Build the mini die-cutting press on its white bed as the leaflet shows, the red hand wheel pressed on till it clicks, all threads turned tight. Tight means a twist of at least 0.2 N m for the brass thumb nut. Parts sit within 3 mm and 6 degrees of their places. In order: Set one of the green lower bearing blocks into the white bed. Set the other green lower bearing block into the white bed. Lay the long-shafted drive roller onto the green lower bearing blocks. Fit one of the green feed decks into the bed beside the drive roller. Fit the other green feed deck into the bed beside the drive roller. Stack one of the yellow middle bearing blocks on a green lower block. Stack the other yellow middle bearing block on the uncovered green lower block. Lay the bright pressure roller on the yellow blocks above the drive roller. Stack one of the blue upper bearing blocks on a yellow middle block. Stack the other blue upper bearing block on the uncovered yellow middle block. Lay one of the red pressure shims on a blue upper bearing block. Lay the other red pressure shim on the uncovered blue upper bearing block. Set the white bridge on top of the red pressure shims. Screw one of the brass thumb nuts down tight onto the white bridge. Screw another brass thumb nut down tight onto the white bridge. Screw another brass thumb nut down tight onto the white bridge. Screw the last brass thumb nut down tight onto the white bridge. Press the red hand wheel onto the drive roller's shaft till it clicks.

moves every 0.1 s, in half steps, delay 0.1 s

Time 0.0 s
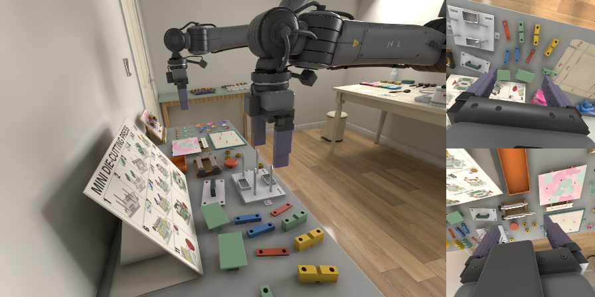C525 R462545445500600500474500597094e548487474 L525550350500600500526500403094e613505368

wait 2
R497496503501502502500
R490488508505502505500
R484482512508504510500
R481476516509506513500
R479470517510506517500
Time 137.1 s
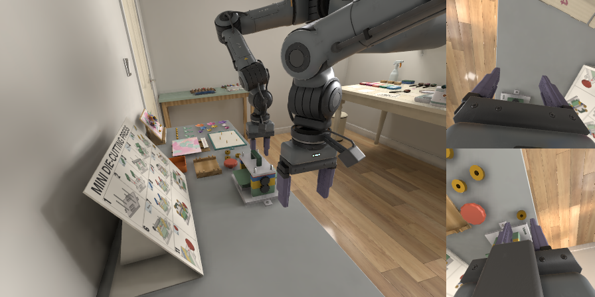C525 R531596435500600500598500519040e507482489 L543576344500600500403500474083e582474292

R500514500
hold
hold
hold
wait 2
R501506498500486500500
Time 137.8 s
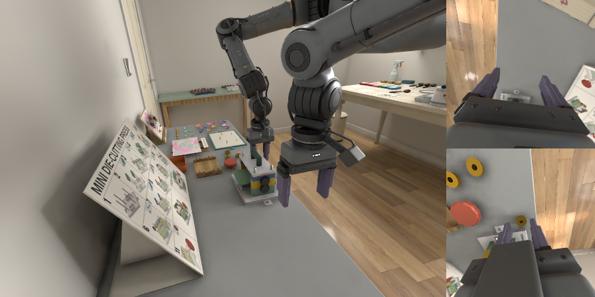C525 R531601436500600500597500526040e508486490 L543576344500600500403500474083e582474292

R502512499500472500500e502512501
R502518499500470500500e506526508
R502524501500474500500
R500524500
R500520500500496500500
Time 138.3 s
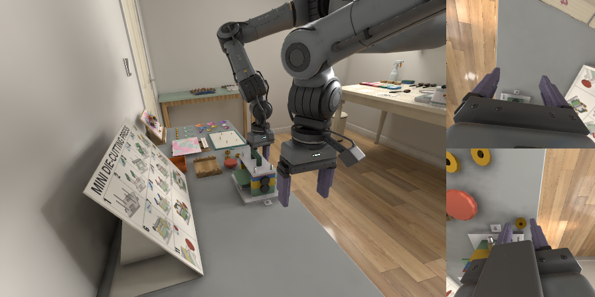C525 R532605436500600500589500546040e509490490 L543576344500600500403500474083e582474292

R500512500
hold
hold
hold
R499500502500500500473
hold
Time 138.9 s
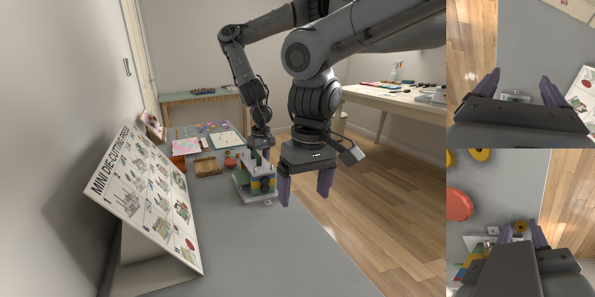C525 R532608435500600500588500547040e509492489 L543576344500600500403500474083e582474292

hold
hold
hold
hold
hold
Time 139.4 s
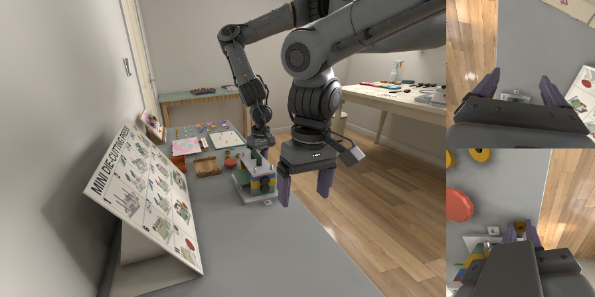C525 R532608436500600500588500547024e509492489 L543576344500600500403500474083e582474292

hold
R501488498
R501468498500496500500
R499442498500488500500
R496416493500480500500
R496400484500474500500
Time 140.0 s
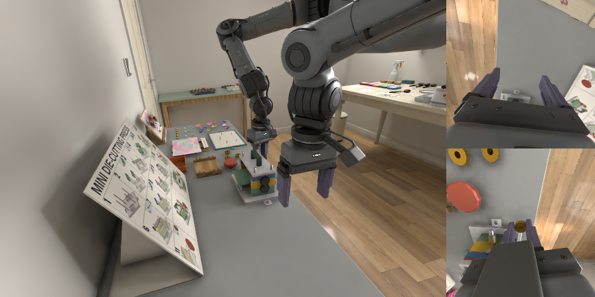C525 R532598435500600500585500553024e508487490 L543576344500600500403500474083e582474292

R495396474500470500500
R490400460500468500500
R488410445502466501500
R485424427502464499500
R481442412501464498500e507452429
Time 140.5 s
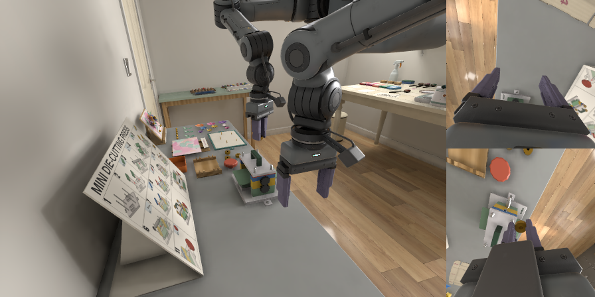C525 R529571424500600500565500576024e506468485 L543576344500600500403500474083e582474292

R479460403500466500500
R478476399499468502500
R478500399498468499500
R479530403498470499500
R485552427499478502500
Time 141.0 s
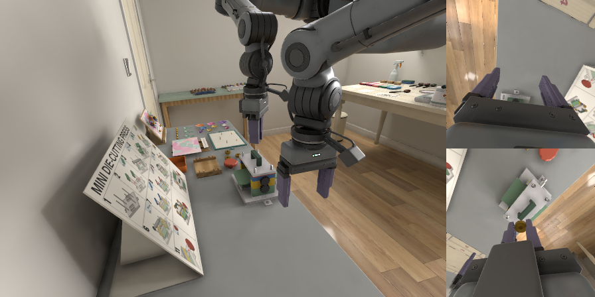C525 R523565397501600500537500593024e510461463 L543576344500600500403500474083e582474292

R493562459499486502500
R496556484
R497538495498498499500
R498520499
hold
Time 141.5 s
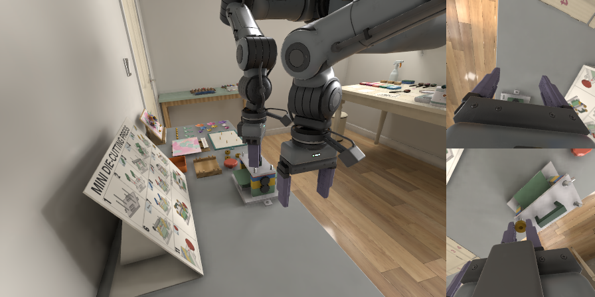C525 R521578388500600500528500596024e514470451 L543576344500600500403500474083e582474292

hold
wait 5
R500502500
R502508501502500501500
R502512501
R502512501
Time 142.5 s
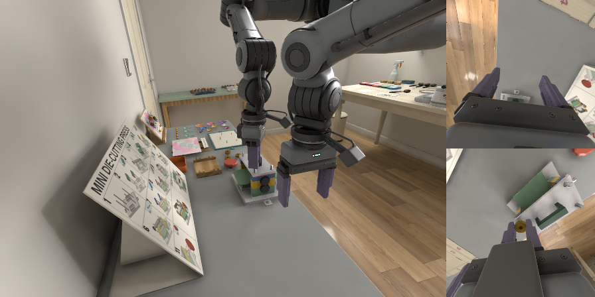C525 R521579388500600500529500596024e514471450 L543576344500600500403500474083e582474292

R500510500
R500510500
R500510500
R500510500
R500508500
